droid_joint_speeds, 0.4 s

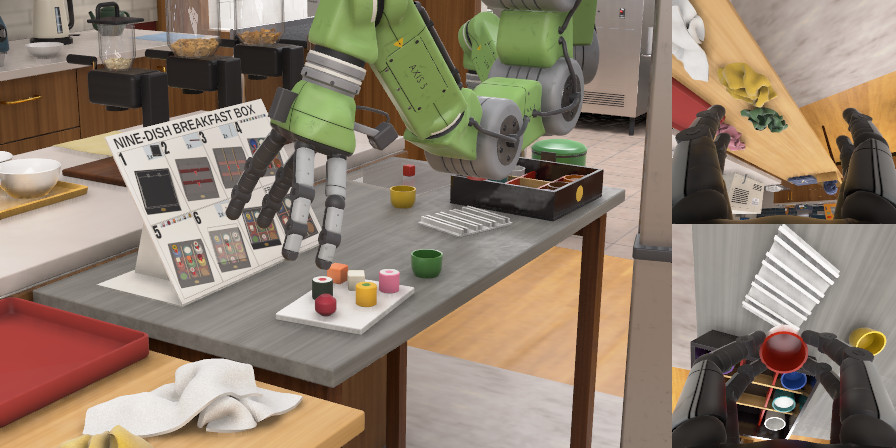R joints 62 8 28 78 115 154 53, 291 -587 121, 0 1 -100, 100 1 0, 39, tips 19 -27 146, 18 27 146, -18 28 147, -18 -28 146. L joints 74 -9 79 65 127 154 2, 254 632 322, 27 26 -93, -69 72 0, 126, tips 18 74 147, 18 -74 147, -18 -74 147, -18 74 147. Torso joints 792. Base. Camera -135 1624 642, 30 -91 -28, -95 -31 0

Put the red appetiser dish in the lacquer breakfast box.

[0.37, 0.60, -0.46, -0.31, 0.35, -0.41, 0.63, 0.81, 0.000, 0.000, 0.000, 0.000, 0.000, 0.000, 0.000, 0.000, 0.000, 0.000, 0.000, 0.000, 0.00, 0.00, 0.00, 0.00, 0.00, 0.00, 0.00, 0.00, 0.000, 0.000, 0.000, 0.000, 0.000, 0.000, 0.000, 0.000, 0.000, 0.000, 0.000, 0.000, 0.000, 0.000, 0.000, 0.000]
